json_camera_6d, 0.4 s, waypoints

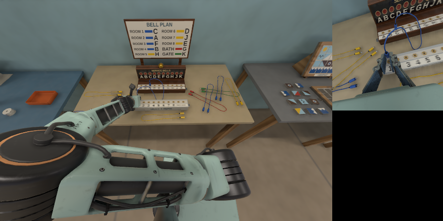R -193 -84 746, -1 -24 97, 100 -2 0, 13. Base. Camera 687, 0 -55 -84
{"arm": {"position": [-0.193, -0.084, 0.746], "rotation": [-0.016, -0.971, -0.237, 1.000, -0.017, 0.002], "gripper": 0.013}, "base": [0.000, 0.000, 0.000]}

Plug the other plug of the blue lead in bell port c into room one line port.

{"arm": {"position": [-0.192, -0.079, 0.754], "rotation": [-0.018, -0.971, -0.236, 1.000, -0.019, 0.001], "gripper": 0.000}, "base": [0.000, 0.000, 0.000]}
